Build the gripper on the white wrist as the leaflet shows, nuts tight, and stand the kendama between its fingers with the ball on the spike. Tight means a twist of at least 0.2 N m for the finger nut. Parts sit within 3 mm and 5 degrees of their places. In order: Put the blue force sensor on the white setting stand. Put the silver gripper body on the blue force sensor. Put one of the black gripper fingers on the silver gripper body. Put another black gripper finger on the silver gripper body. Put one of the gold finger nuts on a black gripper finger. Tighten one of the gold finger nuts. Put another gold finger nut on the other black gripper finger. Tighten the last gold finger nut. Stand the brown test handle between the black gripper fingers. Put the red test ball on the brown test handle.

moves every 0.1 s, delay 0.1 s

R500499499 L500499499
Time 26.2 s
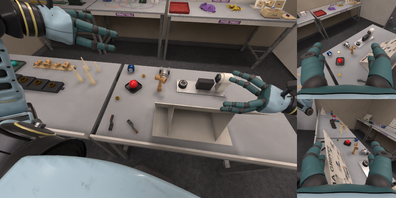C553 R571578310416520551547479586112t519434631i519566631m481566631r481434631e607601215 L463542338562542566570508429112t519566631i519434631m481434631r481566631e395585287

R500494499
R500484499
R499475499
R499470498
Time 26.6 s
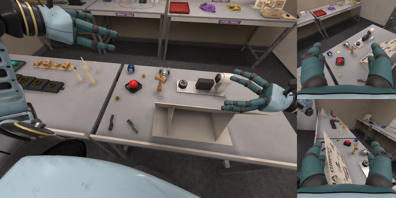C553 R571574311416520550547479586112t519434631i519566631m481566631r481434631e608599216 L463542338562542566570508429112t519566631i519434631m481434631r481566631e395585287

R499475498
R500484498
hold
hold
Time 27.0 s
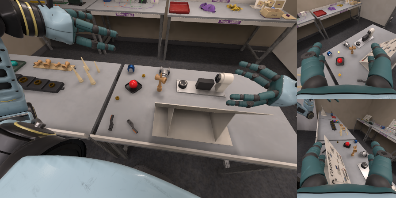C553 R571568310416520550547479586112t519434631i519566631m481566631r481434631e610597218 L463542338562542566570508429112t519566631i519434631m481434631r481566631e395585287

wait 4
R500499498
hold
hold
hold
B501500499
B507500495
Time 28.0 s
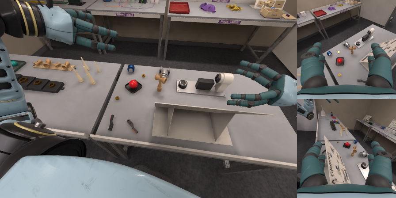C553 R571568310416520550547479586112t519434631i519566631m481566631r481434631e610597218 L463542338562542566570508429112t519566631i519434631m481434631r481566631e395585287

L500500499 B518500487
B531500478
R502502504 B541500470
B549500464
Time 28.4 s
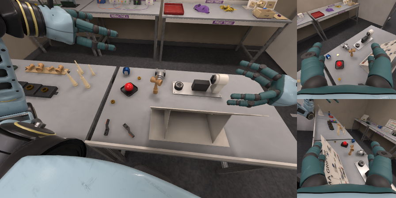C553 R571568311416520551547479586112t519434631i519566631m481566631r481434631e611597219 L463542338562542566570508429112t519566631i519434631m481434631r481566631e396585288

B554499460
B556499459
B554499461
B549500464
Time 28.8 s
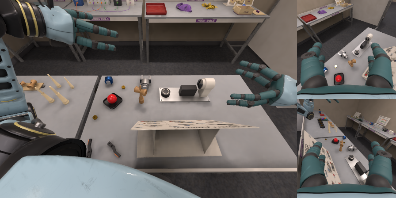C553 R571568310416520550547479586112t519434631i519566631m481566631r481434631e610597217 L463542338562543566570508429112t519566631i519434631m481434631r481566631e395585286

B541500470
B531500477
B520500486
hold
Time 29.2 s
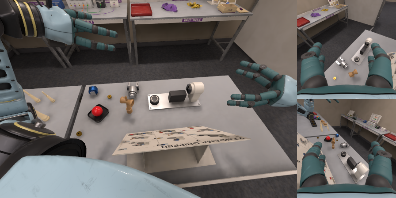C554 R570568309416520550547479586112t519434631i519566631m481566631r481434631e609597216 L463542337562543566570508429112t519566631i519434631m481434631r481566631e394585286

hold
hold
hold
hold
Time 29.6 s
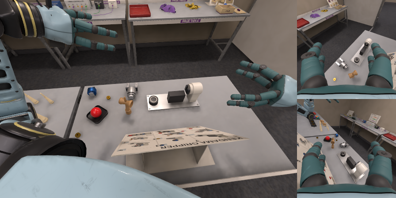C553 R571568310416520550547479586112t519434631i519566631m481566631r481434631e610597218 L463542338562542566570508429112t519566631i519434631m481434631r481566631e395585288

hold
hold
hold
hold
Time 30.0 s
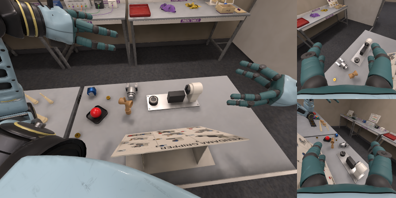C553 R571568310416520550547479586112t519434631i519566631m481566631r481434631e610597217 L463542338562543566570508429112t519566631i519434631m481434631r481566631e395585287

hold
hold
hold
hold
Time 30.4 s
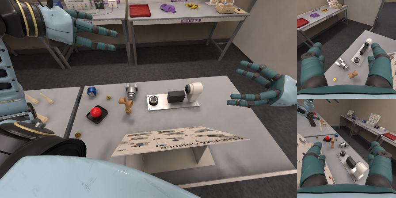C553 R571568310416520550547479586112t519434631i519566631m481566631r481434631e610597218 L463542338562543566570508429112t519566631i519434631m481434631r481566631e395585287

hold
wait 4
B498500502
B495500503
B494500504
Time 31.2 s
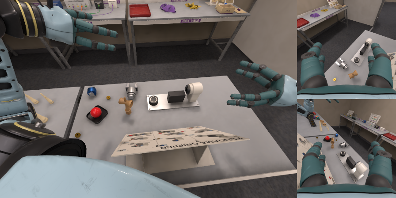C553 R571568310416520550547479586112t519434631i519566631m481566631r481434631e610597217 L463542338562543566570508429112t519566631i519434631m481434631r481566631e395585286

B495500503
B500500497
B497501485
B488502468
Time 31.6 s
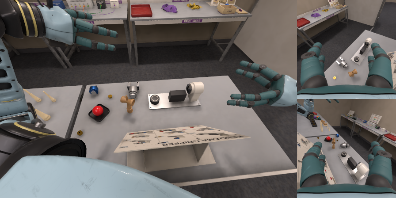C553 R571568310416520551547479586112t519434631i519566631m481566631r481434631e610597218 L463542338562542566570508429112t519566631i519434631m481434631r481566631e396585289

B477503452
B470504440
B467505435
B468505436
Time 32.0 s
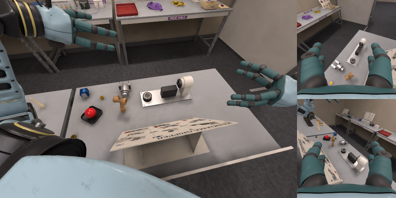C553 R570568309416520550547479586112t519434631i519566631m481566631r481434631e609597212 L463542337562542566570508429112t519566631i519434631m481434631r481566631e396585287

B472504443
B479503457
B488502475
hold
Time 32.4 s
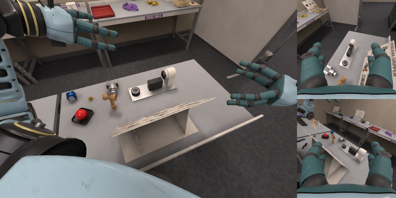C553 R571568311416520551547479586112t519434631i519566631m481566631r481434631e610597218 L463542338562542566570508429112t519566631i519434631m481434631r481566631e395585288

hold
hold
hold
hold
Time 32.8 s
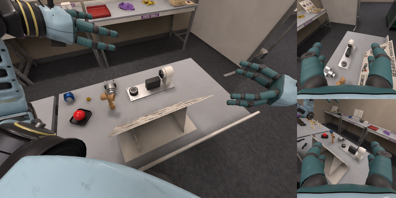C553 R571568310416520550547479586112t519434631i519566631m481566631r481434631e610597217 L463542338562543566570508429112t519566631i519434631m481434631r481566631e395585287

hold
hold
hold
L489512503502501507500t500494500i500506500m500506500r500494500
